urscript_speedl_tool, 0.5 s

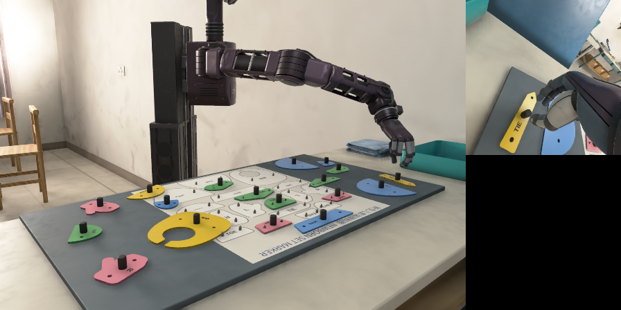R 463 262 1043, -1 100 0, 35 0 -94, 23, tips 13 21 105, 20 57 105, 5 57 105, -8 34 55, -18 32 50. Base. Camera 333, 0 23 97, 100 0 0

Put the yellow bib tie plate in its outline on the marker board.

speedl(in_tool([0.007, -0.004, 0.022, 0.00, 0.02, 0.30]), a=5)
rq_move(183)
set_thumb([0.000, 0.000, 0.000])
set_index([0.000, 0.000, 0.000])
set_middle([0.000, 0.000, 0.000])
set_ring([0.000, 0.000, 0.000])
set_little([0.000, 0.000, 0.000])
set_base([0.000, 0.000, 0.000])
